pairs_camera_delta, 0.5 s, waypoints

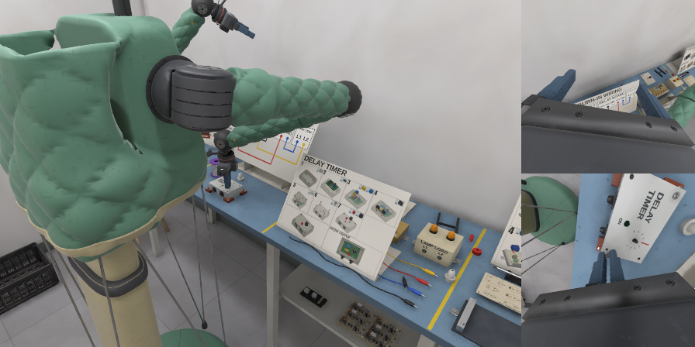R -141 49 1480, 1 87 49, 23 -48 85, 8. L -50 -586 1423, 83 31 46, 23 55 -80, 110. Base. Camera 840, -1 -87 -49

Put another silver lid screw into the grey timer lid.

R: position x=-1 y=+0 z=+0 rotation rx=-0.4 ry=-28.4 rz=-15.9 grip=-8 | L: position x=+0 y=+0 z=+0 rotation rx=+0.1 ry=+0.0 rz=+0.0 | base forward=+0 left=+0 turn_left=+0.0
